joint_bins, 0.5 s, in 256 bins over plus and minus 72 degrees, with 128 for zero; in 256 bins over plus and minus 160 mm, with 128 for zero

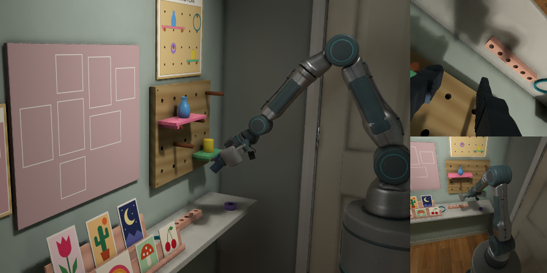R joints -21 22 120 6 -5 -22, 612 224 207, 64 24 -73, -53 82 -20, 54. Torso joints 131. Base. Camera -457 1544 665, 63 -75 -19, -76 -65 2

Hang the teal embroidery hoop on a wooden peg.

119 141 107 130 158 107 89 128 128 128 128
